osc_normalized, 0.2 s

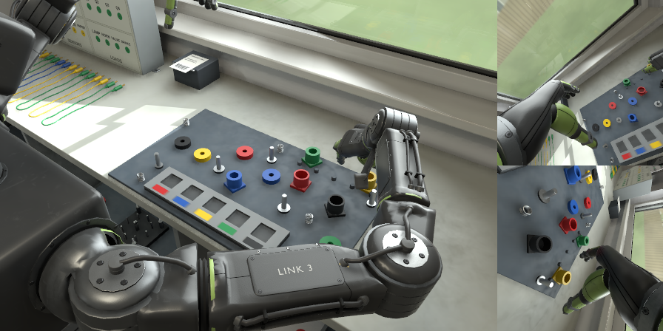R 646 -254 102, 53 -18 -83, 10 98 -15, 96, tips 15 -12 123, 23 106 124, 6 106 125, -10 40 66, -22 39 60. L 491 84 425, 0 0 -100, -100 0 0, 96, tips 15 12 123, 21 -106 124, 4 -106 125, -13 -107 122, -28 -104 102. Base. Camera -62 -485 709, 59 48 -65, 61 -79 -2

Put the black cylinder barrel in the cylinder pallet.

[-0.123, 0.030, 0.013, 0.069, 0.266, -0.008, -1.00, 0.000, 0.000, 0.000, 0.000, 0.000, 0.000, 0.000, 0.000, 0.000, 0.000, 0.000, 0.000, 0.000, 0.000, 0.000, 0.000, 0.000, 0.000, 0.000, 0.000, 0.000, -1.00, 0.000, 0.000, 0.000, 0.000, 0.000, 0.000, 0.000, 0.000, 0.000, 0.000, 0.000, 0.000, 0.000, 0.000, 0.000, 0.000, 0.000, 0.000]
